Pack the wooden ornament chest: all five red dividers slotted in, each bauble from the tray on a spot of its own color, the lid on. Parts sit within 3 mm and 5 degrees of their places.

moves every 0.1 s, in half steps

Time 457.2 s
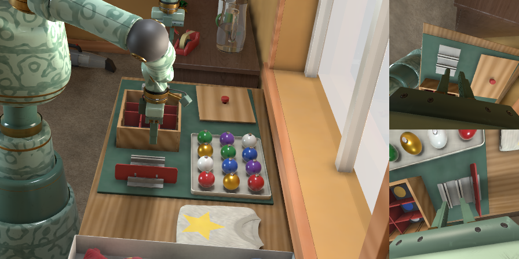C531 R495730607501600500500500400028e488630551 L497709736501600500600499500020e435626763

R511506412e456498427
R506514435e467502449
R503518459
R503512482
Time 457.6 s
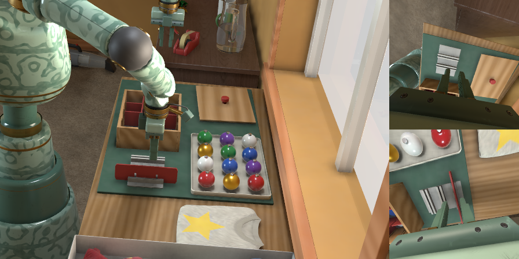C531 R496732593501600500500500400028e481631540 L497709736501600500600499500020e435626763

hold
hold
hold
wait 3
R490506499
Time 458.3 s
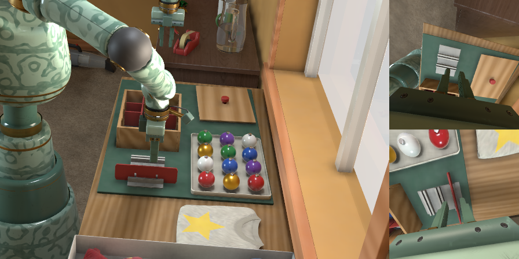C531 R496733592501600499500499400028e480631540 L497709736501600500600499500020e435626763

R481516501502500501500
R477534502
R479548500
R485554500
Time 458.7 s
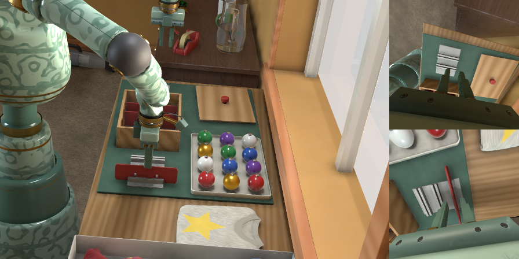C531 R492740592500600500500500400028e480635541 L497709736501600500600499500020e435626763

R496552501
R499538502
R500524500
hold
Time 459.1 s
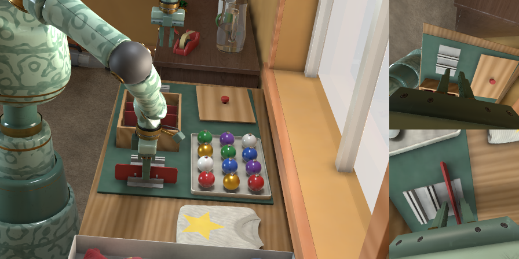C531 R491749592500600500500500400028e481641544 L497709736501600500600499500020e435626763

R498502499
hold
R498500499500500500472
hold
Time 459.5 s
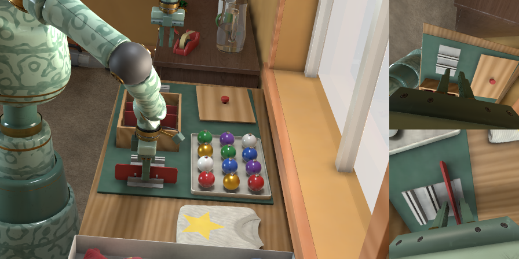C531 R491749592500600500500500400010e481641544 L497709736501600500600499500020e435626763

R500498500
hold
hold
hold
R500486500
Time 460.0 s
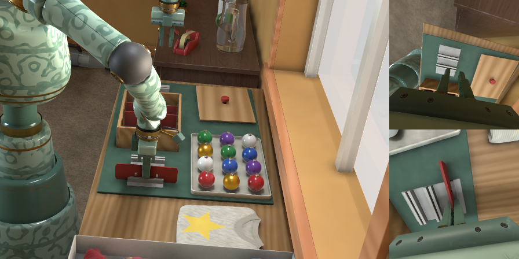C531 R491749592500600500500500400003e481641544 L497709736501600500600499500020e435626763

R500470500
R498444499e499462481
R498424499e495452474
R498420508e496452478
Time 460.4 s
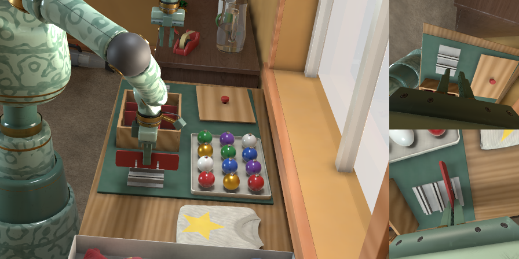C531 R491736592501600500500500400003e480634540 L497709736501600500600499500020e435626763

R499428518
R498452543
R497476570
R495490592 L500500500
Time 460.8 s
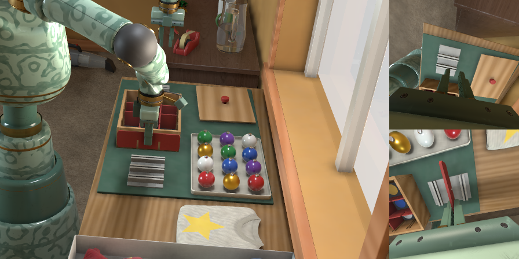C531 R491727604500600500500500400003e483630543 L497709736501600500600499500020e435626763

R495496605
R494498609
R493498610e536516600
R494498609
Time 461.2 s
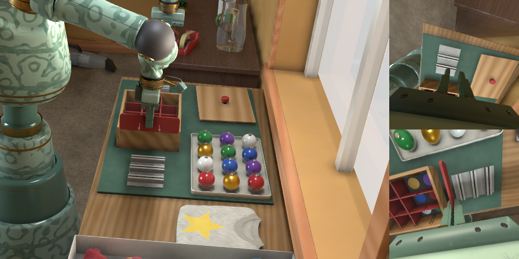C531 R491727624500600500500500400003e492634563 L497709736501600500600499500020e435626763

R496500607
R496504603
R495508590
R496512563
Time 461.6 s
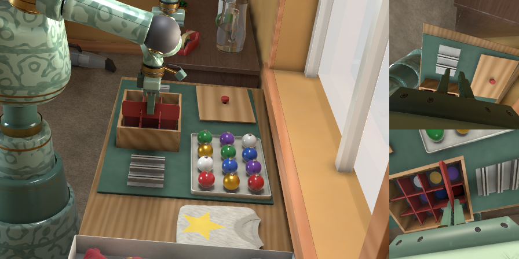C531 R490728647500600500500500400003e495638583 L497709736501600500600499500020e435626763

R497514539
R499510518
hold
hold
hold
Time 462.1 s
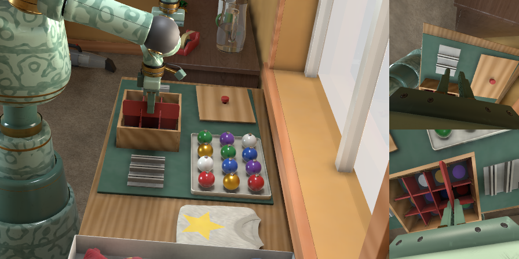C531 R490730651500600500500500400003e495641588 L497709736501600500600499500020e435626763

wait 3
R498500499
R498504499
R498508499500498500500
R498510499
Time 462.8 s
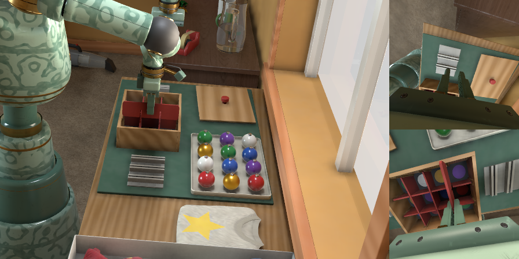C531 R490731651500600500500500400003e495641588 L497709736501600500600499500020e435626763

R498510499
R500510500
R500512500
R498512499
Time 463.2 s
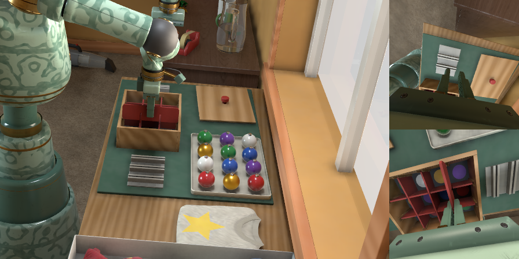C531 R490734651500600500501500400003e494643588 L497709736501600500600499500020e435626763

R498510499
R500510500
R500510500
R498510499
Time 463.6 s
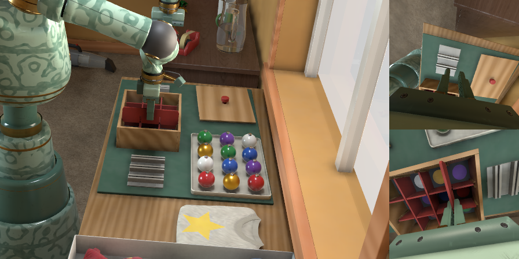C531 R490736651500600500501500400003e494644589 L497709736501600500600499500020e435626763

R498510499
R498510499
R500510500
R500512500
